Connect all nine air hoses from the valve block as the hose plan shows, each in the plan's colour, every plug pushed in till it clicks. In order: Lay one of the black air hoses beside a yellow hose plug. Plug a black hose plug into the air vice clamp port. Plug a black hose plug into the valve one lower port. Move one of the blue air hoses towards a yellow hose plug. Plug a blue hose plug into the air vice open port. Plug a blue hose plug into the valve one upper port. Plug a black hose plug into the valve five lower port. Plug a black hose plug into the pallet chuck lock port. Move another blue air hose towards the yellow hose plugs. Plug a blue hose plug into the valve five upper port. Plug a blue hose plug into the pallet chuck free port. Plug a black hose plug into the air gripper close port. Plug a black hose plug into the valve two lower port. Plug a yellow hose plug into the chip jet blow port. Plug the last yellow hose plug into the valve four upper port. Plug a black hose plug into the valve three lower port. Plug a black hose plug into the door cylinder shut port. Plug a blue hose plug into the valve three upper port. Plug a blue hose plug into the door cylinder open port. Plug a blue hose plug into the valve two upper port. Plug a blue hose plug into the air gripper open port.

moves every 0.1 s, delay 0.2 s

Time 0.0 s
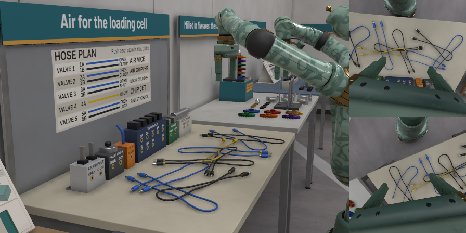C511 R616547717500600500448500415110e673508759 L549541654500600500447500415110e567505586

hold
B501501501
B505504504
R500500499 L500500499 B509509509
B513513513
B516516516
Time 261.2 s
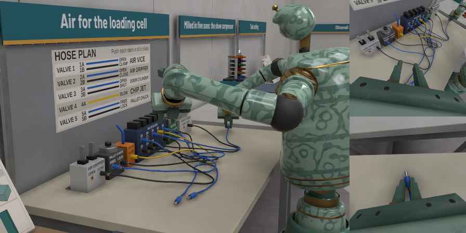C511 R569616810505582557599500490014e629538771 L494563575485564575598500520028e568545509

R482453489500483500500
R480463486500481500500
R479473484500481500500
R479483483500481500500
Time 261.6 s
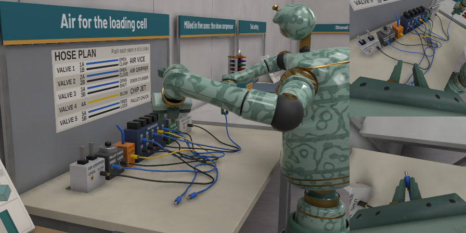C511 R563599805493582557599500512014e635530771 L494563575485564575598500520028e568545509

R478489482500480500500
R478494481500479500500e500496500
R479497480500480501500e498496499
R479498479500480501500e500500500
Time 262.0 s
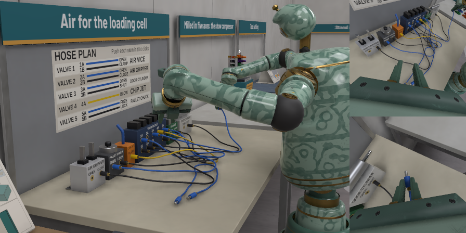C511 R554594798478582553592500539014e636528771 L494563576485564575598500520028e568545509

R479500479500480500500e498501500
R479503480499480500500e496502500
R477503481499480501500
R476507481500480501500
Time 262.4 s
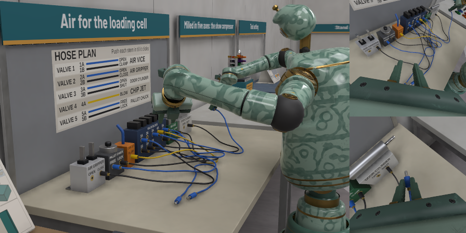C511 R543595788462582543574500567014e634528771 L494563576485564575598500520028e568546509

R475513482500480501500
R472524485500481500500
R470534489500483500500
R473537493499487500500
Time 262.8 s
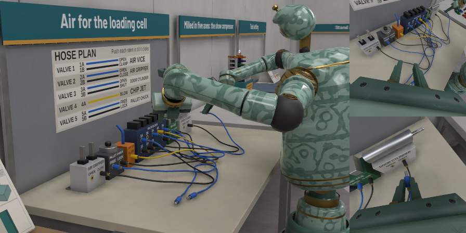C511 R534600781452582532555500583014e628531770 L494563575485564575598501520028e568546509

R478534495499491501500
R484526497500494501500e481512495
R489519499500495501500
R494510500
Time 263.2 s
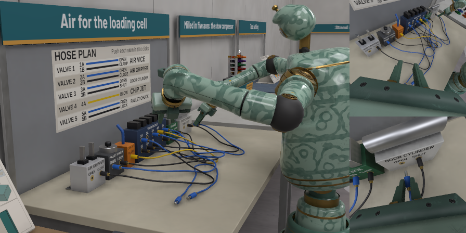C511 R523615778448582523541500591014e618538768 L494563576485564575598501520028e568545509

hold
hold
hold
R494499503
R487498506501501500500
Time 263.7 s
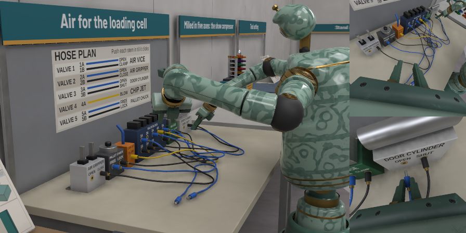C511 R522617778447582522540501592014e616539767 L494563575485564575598500520028e568545509

R487498506
R491499505
R493499504
R493499504
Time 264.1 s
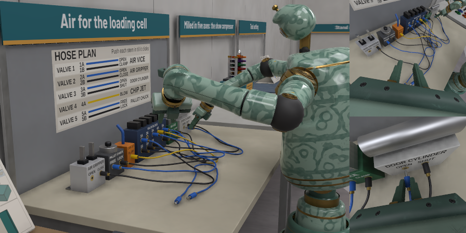C511 R517617780448582523541500591014e612540765 L494563575485564575598500520028e568545509

R492499503
R491499505
R490500506
R491500505
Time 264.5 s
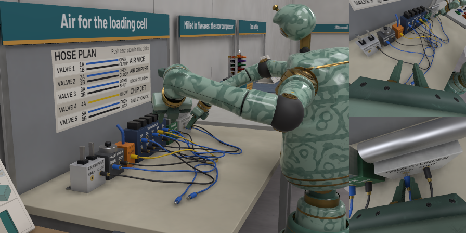C511 R515616781448582523541500591014e609541764 L494563575485564575598501520028e568545509

R490500506501500502500
R489500506
R492500505
hold
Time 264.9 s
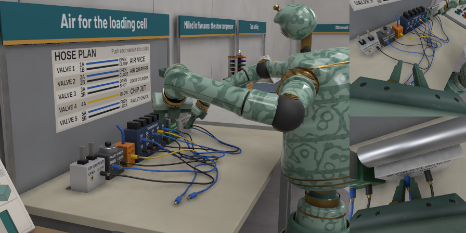C511 R513617782448582523540500592014e608542763 L494563575485564575598501520028e568545509

hold
R496499503
R498499502501501502514
R499499501
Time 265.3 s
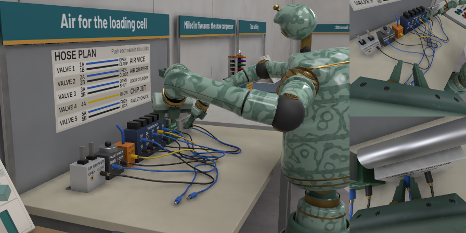C511 R513617782448582523540500592014e608542763 L494563575485564575598501520028e568545509

hold
R500501500501500501500
R501499500
R502494500
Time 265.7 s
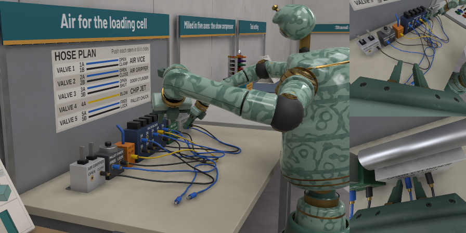C511 R513617782447581524541500591028e608542764 L494563575485564575598500520028e568545509

R503487499 L500500501500499500500
R508484496 L496502502500495500500
R515482493 L491505505499489499500
R524475489e526480509 L486510508498482499500
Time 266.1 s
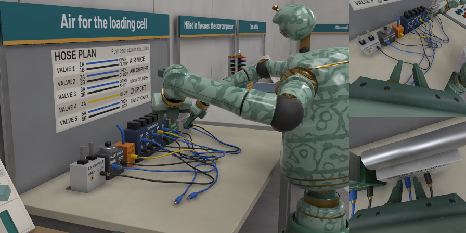C511 R514613782447581524541500591028e610539765 L493563576484564575598500521028e568545509

R532467486500499500500e535476510 L481513511498476499500
R538463485500496501500 L478515512498472499500
R540464486500492501500 L477515512497471499500
R541466490500487502500e560503507 L477514513497470499500
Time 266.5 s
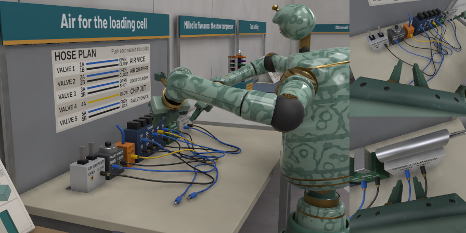C511 R525602778446581524540499592028e625531769 L486568579465567566588499547028e568545510

R540469493501483504500e561510503 L478514513498470499500
R538473496501481505500 L481514511499470499500
R535475497500480505500 L483514509498470499500
R534478498500480504500 L487514507498469498500
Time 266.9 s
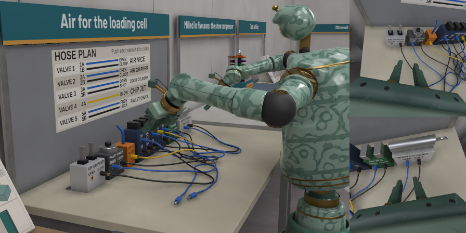C511 R542588774438578514521499598028e650533771 L476575584443570543560499580028e560541513

R533478499500480505500 L490513505499469498500
R534478499499480505500 L496513502499470498500
R534477498499480505500 L500512500499470498500e471488523
R534477498499480505500 L505512498499469497500e472486525
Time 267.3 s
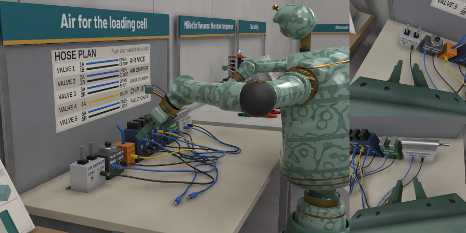C511 R558578774432573493490500599028e668539768 L471581587433573511516499599028e548536520

R534478498499480505500 L508510496499469497500
R534478497498480505500 L514510494500470497500
R532479497498481505500e511510493 L519509492500470497500
R526483498498485504500 L524509489501469497500
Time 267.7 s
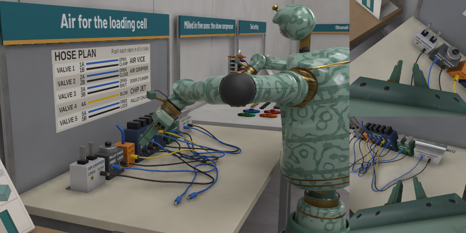C511 R570570774431568475466499594028e677545764 L474586586436575486478500598028e538532530

R518488499498489502500 L527509488501469497500
R510494499 L530509488501470497500
L531509488501470497500
R501499499500499500500 L532510488501470497500
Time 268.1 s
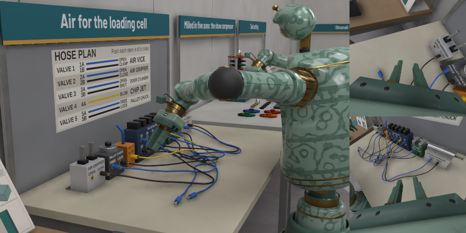C511 R580563773434564461448500586028e679547763 L485590581453578460435499576028e533530536

L532513490502470498500
L530519496502472498500e492503512
L527525501502476498500e491505513
L519526505501484498500e491508513
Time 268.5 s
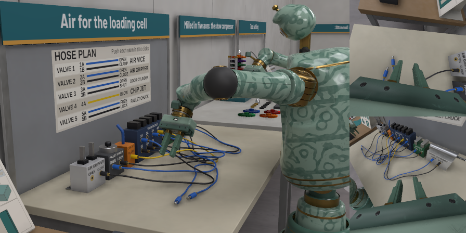C511 R580563773435564460448500585028e679546763 L497595578472581448412499547028e530531540

L511523506501491499500
R500499500 L505512504
L502504501500499500500
hold
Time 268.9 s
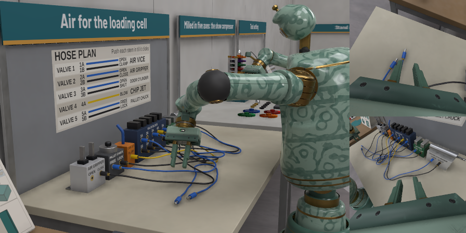C511 R580563773435564460448500585028e679547763 L503605580484582445404500527028e527535544

hold
L500506494
L499514487
L499524478500501500500
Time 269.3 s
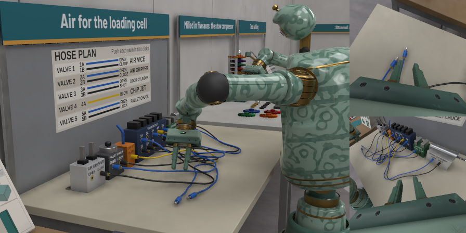C511 R580563773435564460448500585028e679546763 L503606580484582444404500527028e527535544

L498530473500502500500
L498531474500502500500
L499529479500502500500
L500522488
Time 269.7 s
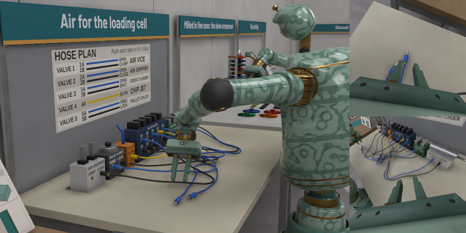C511 R580563773435564460448500585028e679546763 L503618570484582445404500529028e531541538

L501516496
L500511500
L500508500
L500504500
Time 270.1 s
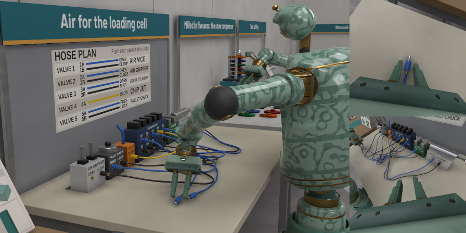C511 R580563773435564460448500585028e679546763 L503625567483582445404500530028e532545537

hold
hold
L501502500
L501503500
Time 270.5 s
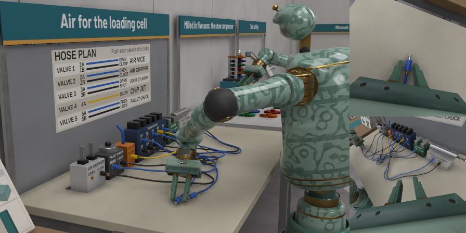C511 R580563773435564460448500585028e679546763 L503626567483582445405500530028e531545537

hold
hold
L500499500501501500491
L500496501501501500486
L500495501
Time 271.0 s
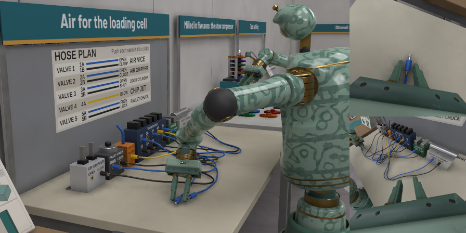C511 R580563773435564460448500585028e679547763 L503626567482582445405500531015e531545537

hold
L500501500
L500503500
L500503500
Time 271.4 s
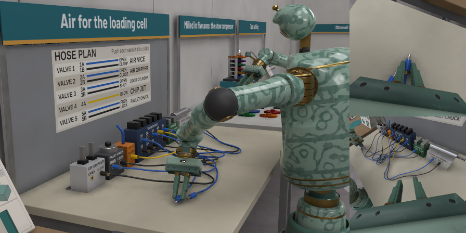C511 R580563773435564460448500585028e679546763 L503626567482582445405500531015e532545537

L500502500
hold
hold
L500501499501500499492
L500501499501500499492
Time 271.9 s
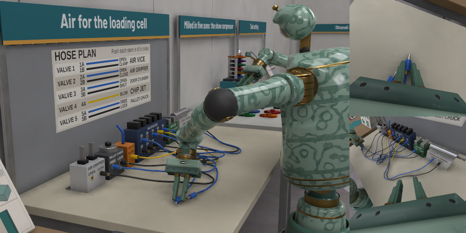C511 R580563773435564460448500585028e679546763 L502626567482582445405500530015e531545537

L500501499500500500492
hold
L500500500500501500500
L500492502500503500500
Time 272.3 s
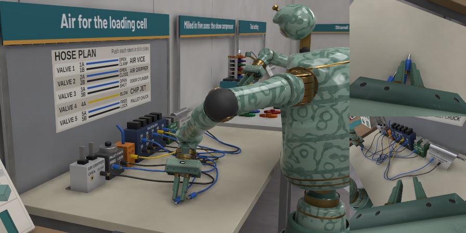C511 R580563773435564460448500585028e679546763 L502626567483582445405500530014e532545537

L499480504500505500500
L498465507500508500500
L498454510500511500500
L497449511500512500500e506474492
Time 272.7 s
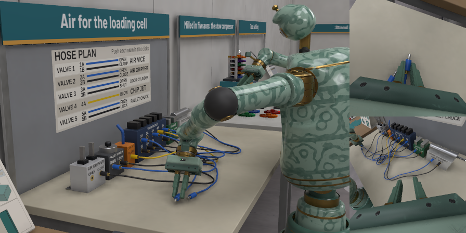C511 R580563773435564460448500585028e679547763 L502621568480582446407500536014e533542535

L496447512500513500500
L496447516499514500500
L496449521499516500500
L495459531500517500500
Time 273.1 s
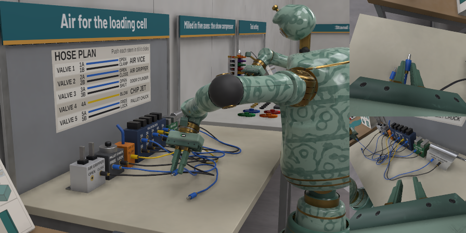C511 R580563773435564460448500585028e679547763 L501599573470582452415499553014e535532533

L494470541500519500500
L494483550500520500500
L494493555500519500500
L495499557501519500500
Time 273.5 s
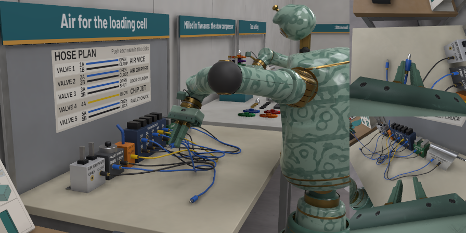C511 R580563773435564460448500585028e679547763 L498584587458582460431500573014e531524541

L495500558501520499500
L495500558501520499500
L495500558501519500500
L495500559501520500500e490500537
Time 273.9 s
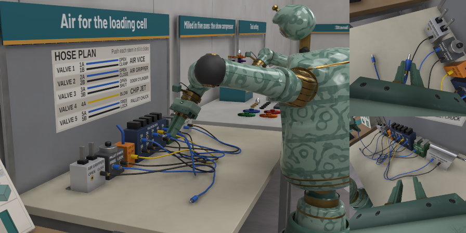C511 R580563773435564460448500585028e679547763 L495583611449582473454501589014e523523557

L496500559501520500500e492501536
L496500558501520500500e494504536
L495500558501520500500e496504536
L495501559501520500500
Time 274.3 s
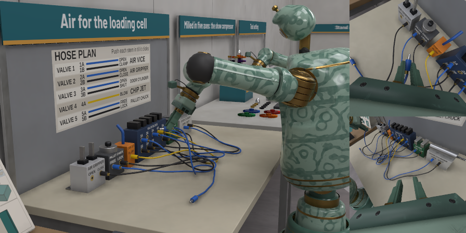C511 R580563773435564460448500585028e679547763 L493583636444582488481501598014e519523573

L495503559502519500500
L493508557502519501500
L491515552501519501500
L487527544501517500500
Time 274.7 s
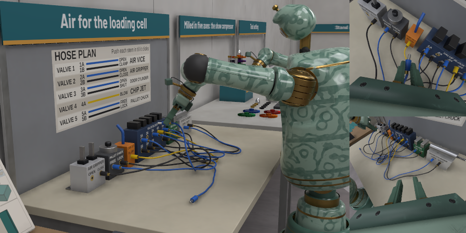C511 R580563773435564460448500585028e679546763 L490584661444582504509501600014e518527588

L484537535501514500500
L484538526501511500500
L486532519501509501500
L490524514501507501500
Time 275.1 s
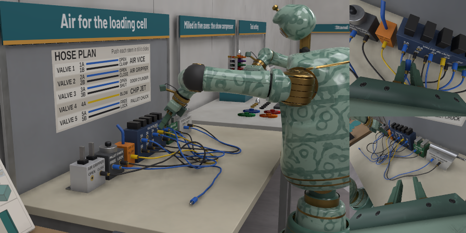C511 R580563773435564460448500585028e679547763 L484596678446583517531501595014e518538598

L493519509501504500500
L496511504501502500500
hold
hold
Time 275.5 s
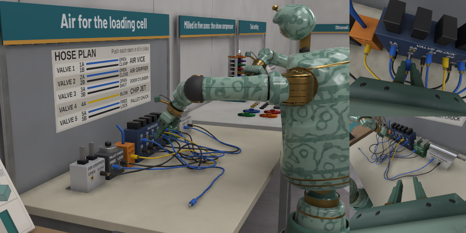C511 R580563773435564460448500585028e679547763 L480606684448582522540500592014e519544601

hold
hold
L499499503500500499500
L498498505499501498500
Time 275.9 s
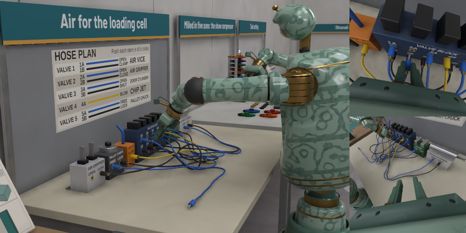C511 R580563773435564460448500585028e679547763 L480606684448582523540500592014e519545601

L496498505
L495499504
L494500503
L494499502
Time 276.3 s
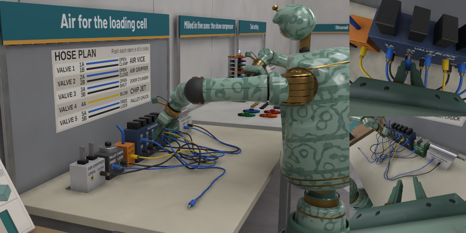C511 R580563773435564460448500585028e679547763 L478605686449583522541500591014e519545603

L495499502
L495500502
L496500502
hold
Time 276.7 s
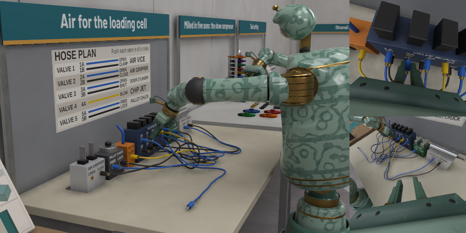C511 R580563773435564460448500585028e679547763 L477605686450583522541500591014e520545605

hold
hold
hold
L497500501
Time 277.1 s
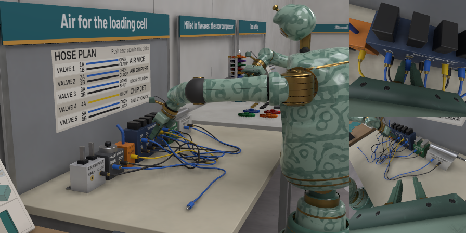C511 R580563773435564460448500585028e679547763 L476605687449583522541500591014e520545605

L494500502
L492500504501500501500
L490500504501499502500
L488500505
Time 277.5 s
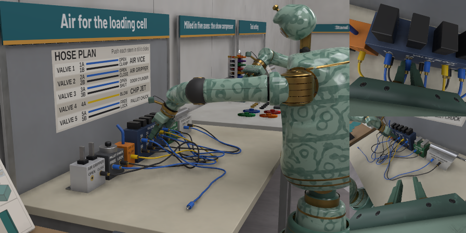C511 R581563773435564460447500585028e679546763 L475605687450584522540500591014e520546606

L487500505
hold
hold
hold
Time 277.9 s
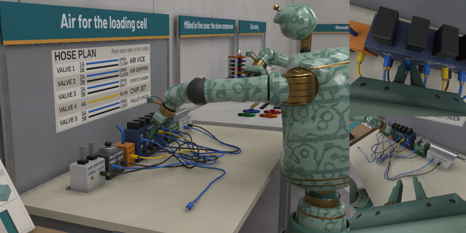C511 R581563773435564460448500585028e679547763 L474605687450584522540500592014e521546607

L494499502
L497499501501501502514
L498499501
hold
hold
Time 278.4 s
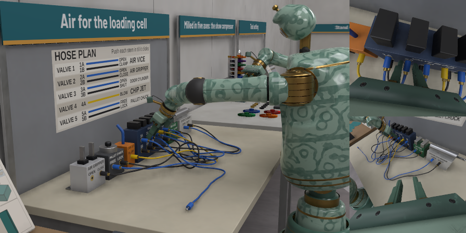C511 R580563773435564460448500585028e679547763 L473605688449583523541500591028e520546607

L501498499
L501494499
L503489498
L510487495
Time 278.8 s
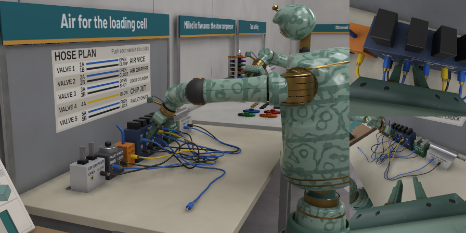C511 R580563773435564460448500585028e679547763 L474605688449583523541500591028e520545606

L519488491
L529486487
L536484483
L533485485
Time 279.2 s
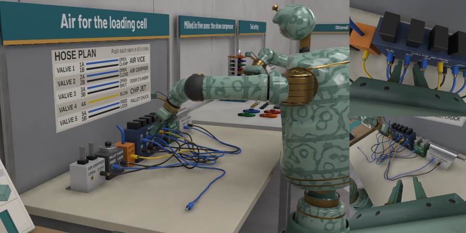C511 R580563773435564460448500585028e679547763 L481599684448582523541500591028e519541601

L525489489
L514495494
L505498497
hold
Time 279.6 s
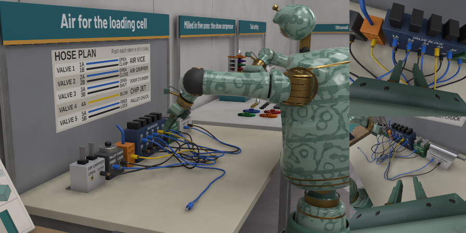C511 R580563773435564460448500585028e679547763 L492595680448582523541500591028e518536596

hold
B500501500
B500508500
B500520500
B500534500
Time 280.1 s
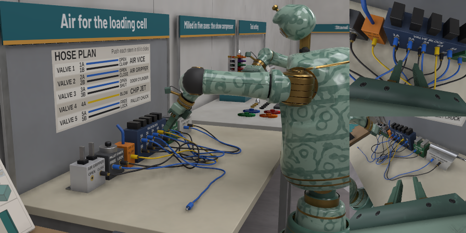C511 R580564772435564460448500585028e678547762 L491595678448583522541501591028e517536595

L499500497501500500500 B500546500
B500554500
L500499499 B500559499
B500560499
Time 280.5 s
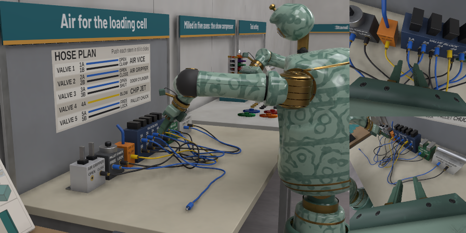C511 R573563756435564460447500585028e671547746 L484595662448582523541500591028e510536578

B500557500
B500551500
B500541500
B500527500
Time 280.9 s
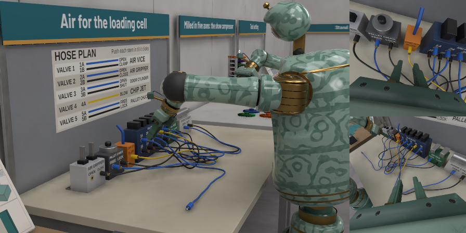C511 R562563732435564460448500585028e662547724 L474595638448582523541500591028e501536557

B500513500
hold
hold
hold
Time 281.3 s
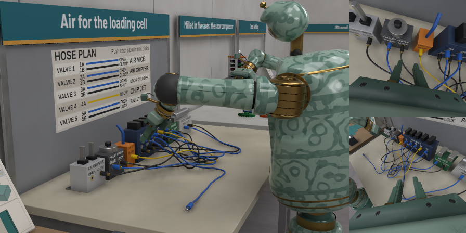C511 R560563727435564460448500585028e659547717 L472595634448582523541500591028e498536550

hold
L504499492500494500500
L509499484500488500500
L515499473500480500500
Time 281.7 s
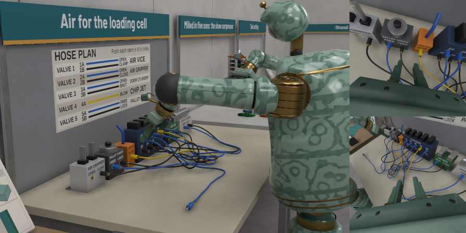C511 R560563727435564460448500585028e659547717 L473595633448582522538500592028e498536550

L519499464500474500500e502481500
L522499459500470500500e503476502
L524499457499468500500e505475506
L525499456499467500500e504481504
